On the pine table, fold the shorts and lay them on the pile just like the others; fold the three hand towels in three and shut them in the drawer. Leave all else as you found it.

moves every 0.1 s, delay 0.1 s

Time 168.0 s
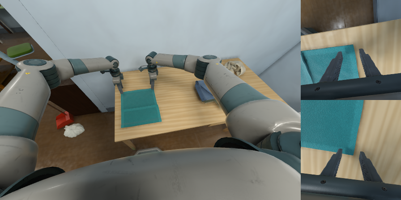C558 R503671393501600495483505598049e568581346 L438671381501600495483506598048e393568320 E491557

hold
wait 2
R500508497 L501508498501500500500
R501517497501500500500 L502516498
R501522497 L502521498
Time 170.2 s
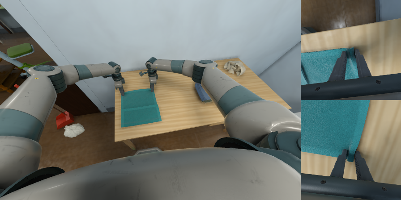C558 R503680390501600493483507598019e566586345 L439680379501600493483507598019e395575320 E491557

R501501495497500500496 L501502495497500499496
R501501494 L501501495
R501502494498500500492 L501501495498500500493
R501501494499500500492 L501501494499500500493
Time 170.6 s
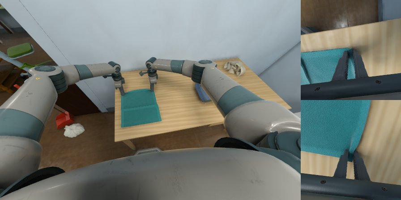C558 R503680389501600490483510598011e566586345 L439680378502600491483510598007e396575320 E491557

R501501495499500500494 L500501494
R501501496500500500494 L500501495
R501501497500500499495
R501501497500500499495
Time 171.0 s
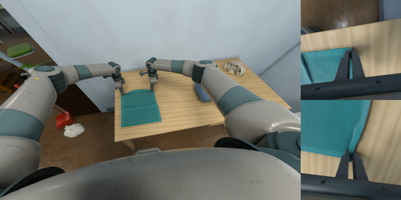C558 R503680388501599490483510598010e566586345 L439680377502599490483510598007e396575320 E491557

R501501497500500500495
hold
hold
hold
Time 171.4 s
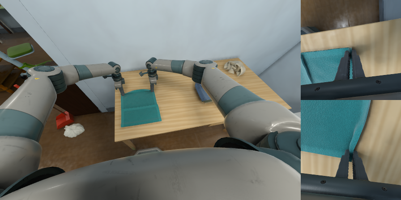C558 R503680388501599490483510598010e566586345 L440680377502599490483510598007e395575320 E491557

R502493495501500500500 L501493494501500500500
R502486491502500500500 L501485491502500501500e491487499
R503478488503500500500 L502478487503500501500e485481497
R503473485504500501500 L502473485504500501495
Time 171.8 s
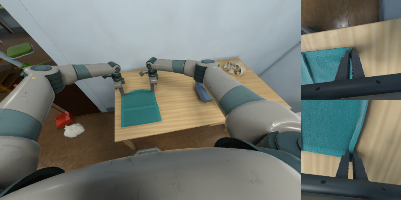C558 R504678386501600491483509598010e568585344 L440678375502600491483509598007e394574319 E491557

R503472482504500501500 L503472482504500501500
R503472481504500501500 L503472481504500501500
R504471479505500501500 L504472479505500501500
R504470477507500501500 L504471477507500501500
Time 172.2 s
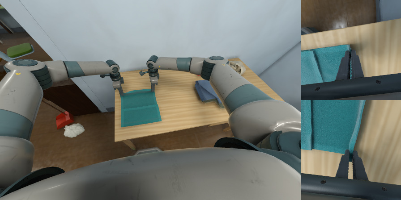C558 R504670382500600496483504599010e576581345 L441669371500600496483504598004e388567317 E491557

R505470474508500501500 L505470474508500501500
R505470471509500501500 L505469471509500501500
R505472469509500502500 L505472469509500501500e480478489
R505476468509500502500 L505475468509500501500e482483489
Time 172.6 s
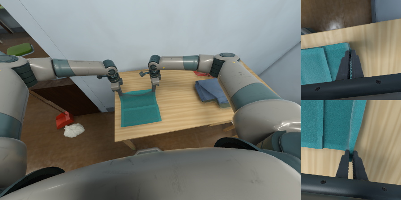C558 R506660374499600505483495598010e585577344 L442661363499600505483495598004e380560314 E491557

R506481468508500502500 L505480468509500501500e485487490
R505484469508500501500 L506484468509500501500e488493491
R506487469508500501500 L506487469509500502500e490494493
R505489468509499501500 L506489468509500502500
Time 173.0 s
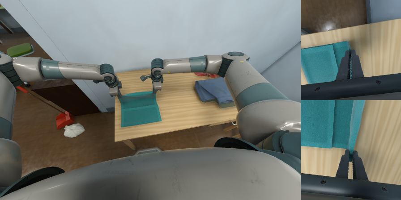C558 R507655365497599515484485597010e592575343 L443655354498599515483485597004e374556310 E491557

R506491467509500502500 L505491468509500502500
R505494466509500502500 L506494467509500501500
R506498465509500501500 L506498465509500502500
R506503464509500501500 L506502464509500501500
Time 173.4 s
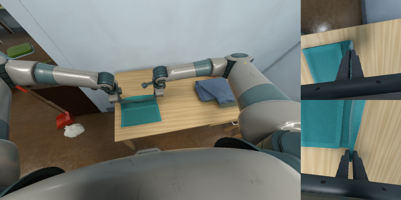C558 R509652355495597525484475595010e596575341 L445652344496597524483476596004e372555308 E491557

R506507464509500501500 L506507464509500502500
R506511464509500502500e501520493 L506511464509500501500
R506514465508500501500e499522493 L506514465510500502500
R506515467508500501500e497524493 L506516467510500502500
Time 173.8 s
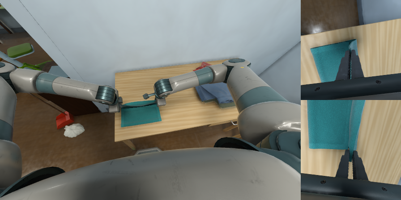C558 R511655344494594534484465593010e597580340 L447655333494594533484467593004e371561308 E491557

R505516469508500501500e496526492 L506516470509500502500
R504517472508500501500e496527491 L506517472508500501500
R504518474508500501500e496528490 L505517475508500501500
R504519476507500501500e496527489 L504518476508500501500
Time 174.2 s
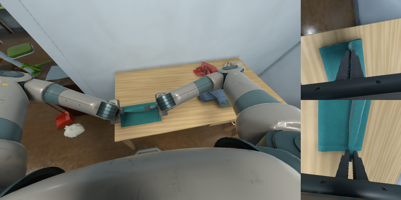C558 R512660335493591542485458589010e596588337 L449660324493591541485458589004e374571308 E491557

R503519479507500501500e496526489 L504518479508500501500
R502517481507500502500e495522491 L504518481508500501500
R502516484506500501500e489508501 L503517485507500501500
R501515486505500501500e479491513 L502515487506500501500
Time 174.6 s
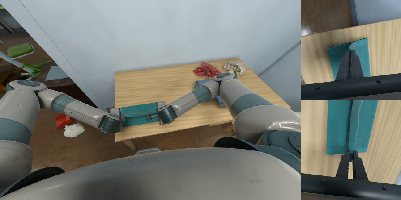C558 R513666329492587549485451586010e594597334 L450666318492587549485451586004e377582307 E491557

R499514487504499501500e462471527 L502513489505500501500
R501513489503500501500e447456535 L501512490504500501500
R502512491503500500500e435450536 L501511492504500501500
R504510495503500499500e432451531 L501510493
